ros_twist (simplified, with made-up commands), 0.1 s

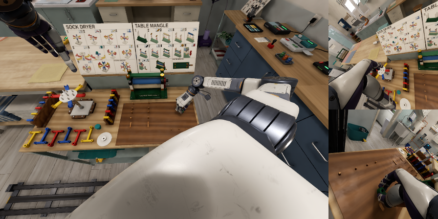R 342 -395 49, -4 1 -100, 14 99 1, 13, tips 15 31 124, 24 59 125, 5 59 125, -10 40 61, -21 39 55. L 563 -5 477, 0 0 -100, -100 0 0, 96, tips 15 12 123, 21 -106 124, 4 -106 125, -13 -107 122, -28 -104 102. Base. Head -39 57. Camera 104 -43 691, 42 -34 -84, -63 -78 0

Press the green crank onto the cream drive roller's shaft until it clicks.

right_twist: {linear: {x: 0.032, y: -0.020, z: 0.032}, angular: {x: 0.23, y: 0.21, z: -0.68}}
right_gripper: {position: 0.000}
right_thumb: {thumb_x: 0.000, thumb_y: 0.000, thumb_z: 0.000}
right_index: {index_x: 0.000, index_y: 0.000, index_z: 0.000}
right_middle: {middle_x: 0.000, middle_y: 0.000, middle_z: 0.000}
right_ring: {ring_x: 0.000, ring_y: 0.000, ring_z: 0.000}
right_little: {little_x: 0.000, little_y: 0.000, little_z: 0.000}
left_twist: {linear: {x: 0.000, y: 0.000, z: 0.000}, angular: {x: 0.00, y: 0.00, z: 0.00}}
left_gripper: {position: 0.096}
left_thumb: {thumb_x: 0.000, thumb_y: 0.000, thumb_z: 0.000}
left_index: {index_x: 0.000, index_y: 0.000, index_z: 0.000}
left_middle: {middle_x: 0.000, middle_y: 0.000, middle_z: 0.000}
left_ring: {ring_x: 0.000, ring_y: 0.000, ring_z: 0.000}
left_little: {little_x: 0.000, little_y: 0.000, little_z: 0.000}
cmd_vel: {linear: {x: 0.000, y: 0.000}, angular: {z: 0.00}}
head: {pan: 0.00, tilt: 0.00}
